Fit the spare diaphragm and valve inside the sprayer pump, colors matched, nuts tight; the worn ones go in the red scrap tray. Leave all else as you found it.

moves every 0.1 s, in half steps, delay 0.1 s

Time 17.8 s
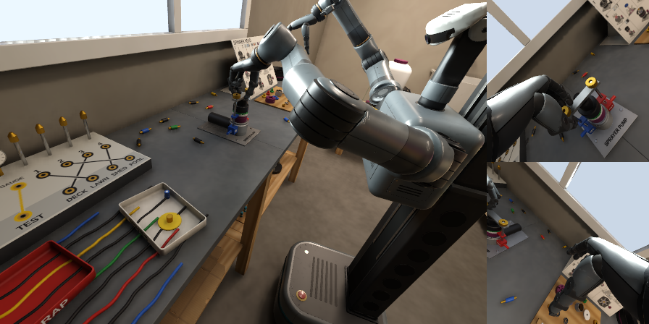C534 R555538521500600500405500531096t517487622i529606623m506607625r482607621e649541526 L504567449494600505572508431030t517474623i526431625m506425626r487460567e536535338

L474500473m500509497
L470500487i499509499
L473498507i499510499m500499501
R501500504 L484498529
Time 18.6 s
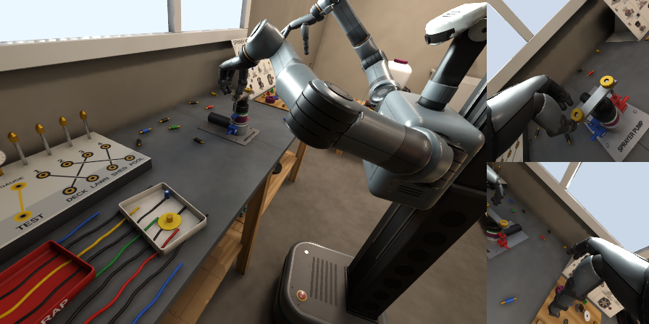C534 R555537520500600500405500531096t517487622i529606623m506607625r482607621e649540526 L498567451495600504573507432032t511480624i525432625m506433624r487460567e535535344

L539500529t508491500e502490512
L544502510t507488499
L533504486t502495499
L510500467t499500500
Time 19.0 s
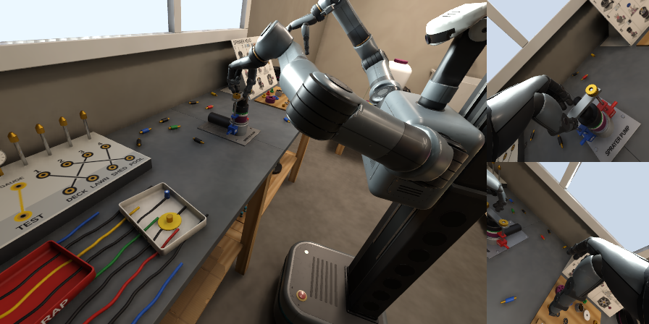C534 R555538521500600500405500531096t517487622i529606623m506607625r482607621e649540526 L507567456494600505572507431025t519473623i525432625m506432624r487460567e536534344

R497498492 L488500460
L479500465
R497500499 L474502467m500508498
L476502468m500510497
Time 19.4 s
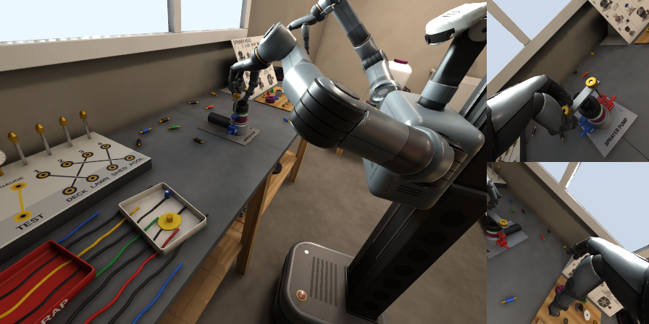C534 R555538521500600500405500531096t517487622i529606623m506607625r482607621e648541526 L504567449494600505572508431030t517474624i526431625m506425626r487460567e536535338

L474500473m500510498
L470498487i499509499m500505499
L474498498i499510499m500500501
R503500501 L489500504m500497501
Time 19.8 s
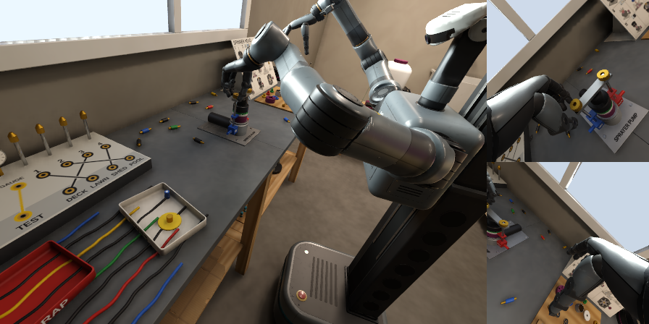C534 R555537520500600500405500531096t517487622i529606623m506607625r482607621e648541527 L498567445495600505572507431025t517474624i525431625m506435624r487460567e536536337

Li500499500
R503500501 L501500502i500498500
hold
hold
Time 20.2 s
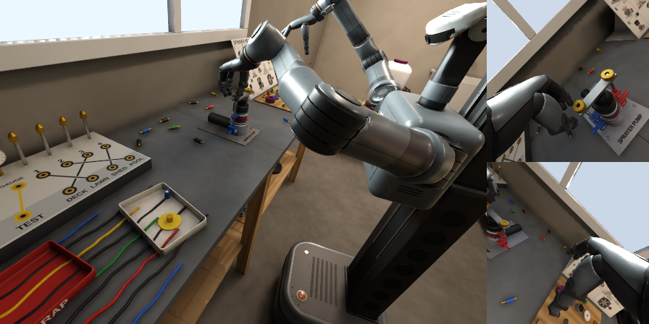C534 R555538520500600500405500531096t517487622i529606623m506607625r482607621e649540526 L498567446495600505572507431026t517474624i525432625m506432625r487460567e536536338

hold
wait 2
L497500499
hold
L499500498
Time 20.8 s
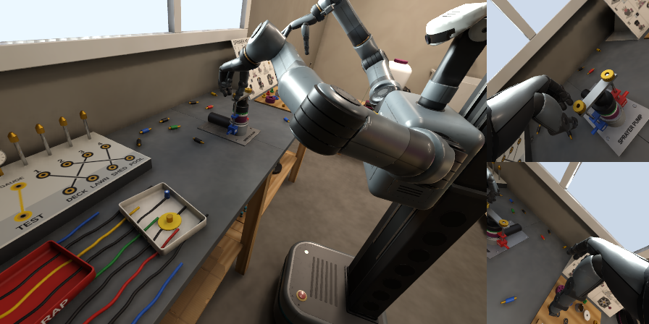C534 R555538520500600500405500531096t517487622i529606623m506607625r482607621e649540526 L497567446495600505572507431026t517474624i525432625m506432625r487460567e536536338

hold
L501500502
R499500498 L499500515
L497498528
L504498535
